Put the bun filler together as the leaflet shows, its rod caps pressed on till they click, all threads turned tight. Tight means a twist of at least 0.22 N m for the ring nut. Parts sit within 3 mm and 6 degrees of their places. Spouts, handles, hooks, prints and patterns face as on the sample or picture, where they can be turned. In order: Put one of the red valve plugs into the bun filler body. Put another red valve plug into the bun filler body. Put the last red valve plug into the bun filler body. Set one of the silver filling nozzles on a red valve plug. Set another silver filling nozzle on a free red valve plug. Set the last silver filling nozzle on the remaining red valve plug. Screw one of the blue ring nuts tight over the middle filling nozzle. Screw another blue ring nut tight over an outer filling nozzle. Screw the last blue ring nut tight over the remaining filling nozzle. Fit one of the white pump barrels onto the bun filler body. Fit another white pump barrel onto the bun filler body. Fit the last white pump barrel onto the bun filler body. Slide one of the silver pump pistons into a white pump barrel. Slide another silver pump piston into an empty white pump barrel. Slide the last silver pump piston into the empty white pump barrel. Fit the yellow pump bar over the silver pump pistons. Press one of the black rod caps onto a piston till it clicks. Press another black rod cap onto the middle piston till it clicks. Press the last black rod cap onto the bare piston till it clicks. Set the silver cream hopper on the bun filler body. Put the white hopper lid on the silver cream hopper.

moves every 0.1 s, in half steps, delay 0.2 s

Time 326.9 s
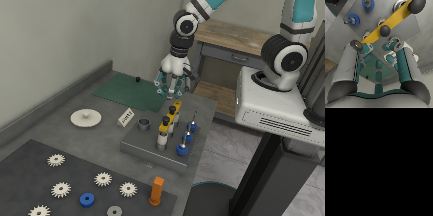C533 R520608451498600501407498538039t500473646i526492647m516522647r484522647l474492647e592472450

R469528607
R470528605
R470528605500502500500
R470526605
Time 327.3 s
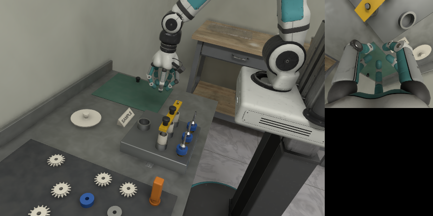C533 R513614474498600501407498538039t500473646i526492647m516522647r484522647l474492647e580476457

R471526607502500500500
R470528605
R470528605500500500500
R468526605
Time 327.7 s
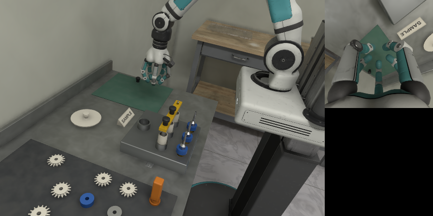C533 R505621499499600500407499538039t500473646i526492647m516522647r484522647l474492647e569482468

R468526605
R470526603
R470526603502500500500
R470526605
